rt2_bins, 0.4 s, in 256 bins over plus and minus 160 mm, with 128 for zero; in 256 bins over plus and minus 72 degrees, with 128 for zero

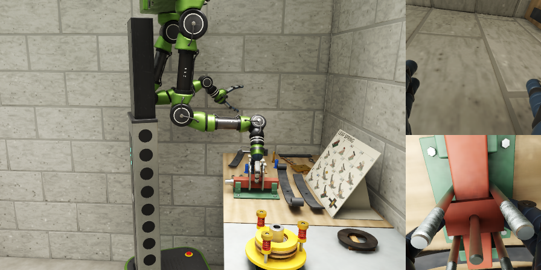R 339 -347 919, 0 1 -100, 35 94 1, 64, tips 0 -40 145, 12 41 147, -12 41 147. L 487 219 1201, 99 0 -14, -14 0 -99, 126, tips 0 75 145, 12 -74 147, -12 -74 147. Base. Camera -294 -1600 1435, 29 93 -23, 96 -29 1

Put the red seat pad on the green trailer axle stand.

0 128 128 128 128 128 128 115 128 107 132 128 147 130 128 147 130 128 128 128 128 128 128 0 128 128 128 128 128 128 128 128 128 128 128 128
